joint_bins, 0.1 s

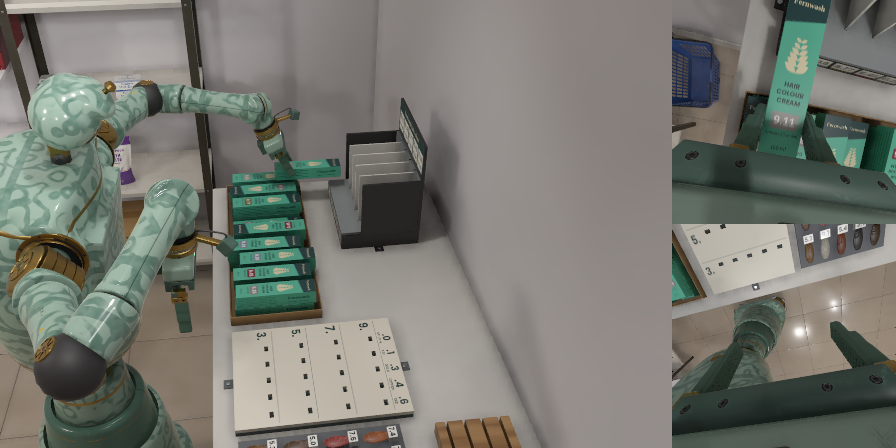R joints 137 69 -94 133 -105 132 -161, 302 -280 306, 0 0 -100, 0 -100 0, 110. L joints 67 75 -63 95 96 -76 42, 533 475 99, 42 0 -91, 1 -100 1, 44. Torso joints 332. Base. Camera 439 -1199 1140, 11 80 -60, 99 -13 1

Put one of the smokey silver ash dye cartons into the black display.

128 128 128 128 128 128 128 255 128 127 128 126 128 128 127 78 128 128 128 128
